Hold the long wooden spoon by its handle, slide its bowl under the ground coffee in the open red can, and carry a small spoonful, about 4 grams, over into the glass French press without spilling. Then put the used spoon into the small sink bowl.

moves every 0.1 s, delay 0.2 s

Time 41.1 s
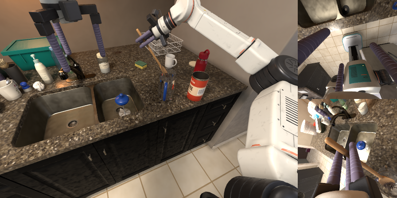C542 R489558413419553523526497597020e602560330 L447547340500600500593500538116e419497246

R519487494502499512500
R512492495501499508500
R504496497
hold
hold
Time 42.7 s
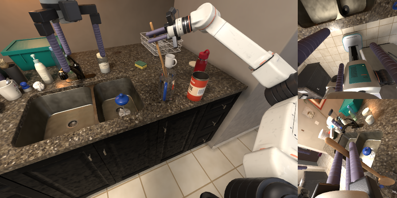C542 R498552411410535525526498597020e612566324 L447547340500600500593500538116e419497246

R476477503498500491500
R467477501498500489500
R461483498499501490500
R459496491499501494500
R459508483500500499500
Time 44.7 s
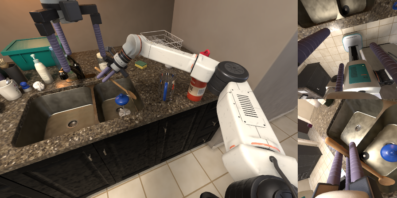C542 R435601386425565487481498598020e566571346 L447547340500600500593500538116e420497246

R495552487502492493500
R496552489502494494500
R497552492503495494500
R498550495503497495500
R499548497502499496500
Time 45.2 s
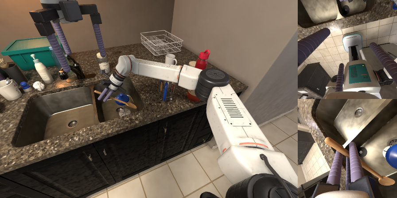C542 R431631380438575477464499593020e557579348 L448547340500600500593500538116e420497246

R500546499502500496500
R500543499502500496500
R500540498503501495500
R501538499504501493500
R500533499503500493500
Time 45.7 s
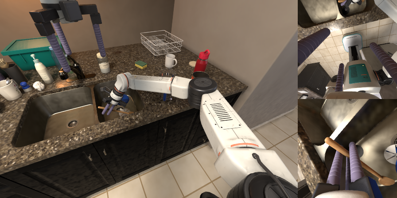C542 R431658379445580478462499593020e551588347 L448547340500600500593500538116e420497246

R500526500503500494500
R500516499503500495500
R501508499
hold
hold
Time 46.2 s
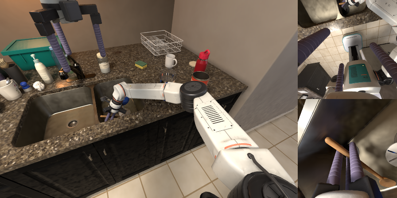C542 R431673379454587483462498592020e545590347 L448547340500600500593500538116e420497246

hold
hold
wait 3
R501499500
hold
hold
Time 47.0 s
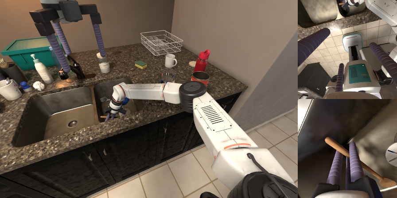C542 R431673379454587483462498592020e545590347 L448547340500600500593500538116e420497246

hold
R500499498500500500514
hold
hold
hold
R500499499
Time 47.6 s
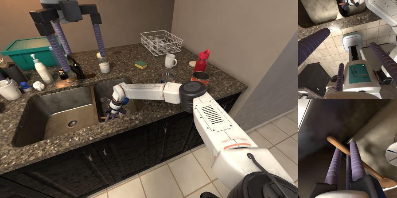C542 R431673379454587483462498592033e545590347 L448547340500600500593500538116e420497246

hold
R502495500
R505489501
R509477502
R513463503
R513453504
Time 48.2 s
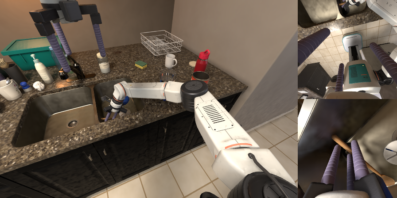C542 R433670380454587483462498592034e546589347 L448547340500600500593500538116e420497246

R510449502
R507447501
R506447501
R506448501
R506449501
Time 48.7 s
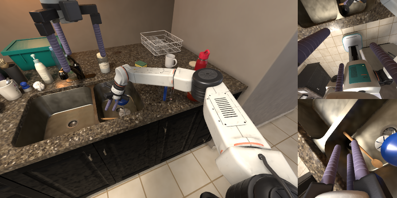C542 R439641382454587483462498593034e555573347 L447547340500600500593500538116e420497246

R504458500
R502471499
R501484499
hold
R500499499
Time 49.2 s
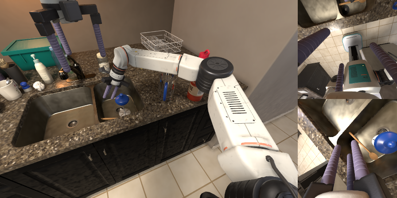C542 R441622383454587483462498593034e557565347 L447547340500600500593500538116e419497246

hold
hold
hold
hold
hold
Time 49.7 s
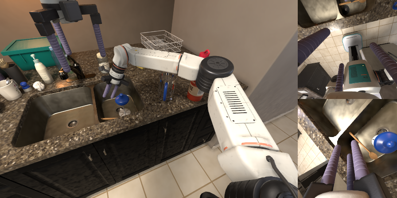C542 R441621383454587483462498592034e557564346 L448547340500600500593500538116e420497246

hold
hold
hold
hold
hold
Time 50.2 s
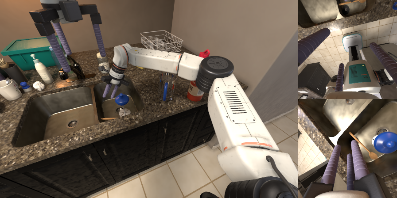C542 R441621383454587483462498592034e557564346 L447547340500600500593500538116e420497246

done
